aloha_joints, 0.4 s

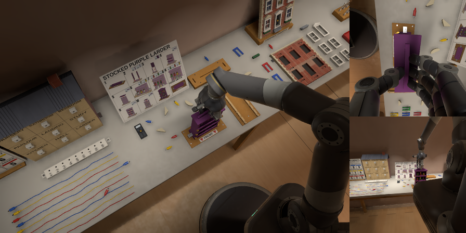R joints 32 26 28 106 -33 56 2, 589 -89 251, 6 -3 -100, 98 -19 7, 4, tips 0 -17 175, 30 10 178, 0 10 178, -30 10 178. Torso joints 844. Base. Camera 344 343 1300, 28 -26 -92, -67 -74 0
[0.555, 0.452, 0.490, 1.855, -0.576, 0.980, 0.026, 0.03, 0.000, -0.017, 0.175, 0.030, 0.010, 0.178, 0.000, 0.010, 0.178, -0.030, 0.010, 0.178, 0.844, 0.000, 0.000, 0.000]

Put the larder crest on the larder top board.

[0.555, 0.453, 0.489, 1.855, -0.577, 0.980, 0.027, 0.06, 0.000, -0.020, 0.176, 0.030, 0.013, 0.178, 0.000, 0.013, 0.178, -0.030, 0.013, 0.178, 0.844, 0.000, 0.000, 0.000]
